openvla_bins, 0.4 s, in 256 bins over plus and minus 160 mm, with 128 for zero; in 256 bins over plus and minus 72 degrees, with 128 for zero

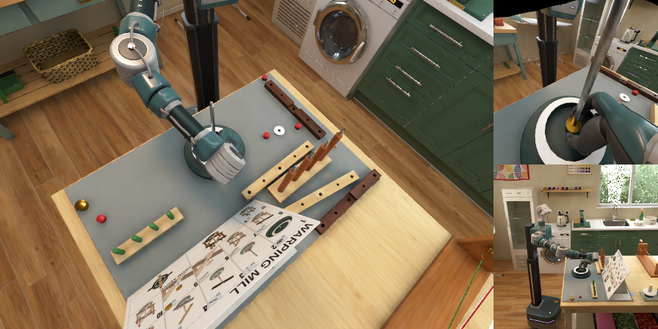R -100 -57 762, -45 18 88, 46 -79 40, 27, tips 15 25 124, 24 67 126, 6 67 125, -10 41 66, -21 39 59. Base. Camera 726, 9 -41 -91

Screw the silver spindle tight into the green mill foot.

128 128 128 127 135 142 26 129 135 126 127 124 127 128 125 127 128 128 125 129 128 125 128 128 128
